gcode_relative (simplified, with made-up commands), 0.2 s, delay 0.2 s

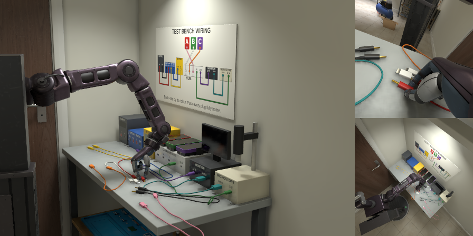R 38 -503 12, -31 -2 -95, -5 100 -1, 1, tips 14 28 105, 14 46 105, 5 37 55, -8 34 50, -18 34 45. Base. Camera -1420 -254 523, 95 -25 -19, -26 -97 0

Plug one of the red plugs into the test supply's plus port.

G91 G1 X5.8 Y1.0 Z24.2 A0.0 B0.0 C0.0 S0.0
M100 (thumb) -0.4 -7.8 4.1
M100 (index) -0.6 7.1 4.1
M100 (ring) 0.0 1.0 -1.1
M100 (little) -0.2 1.1 -1.1
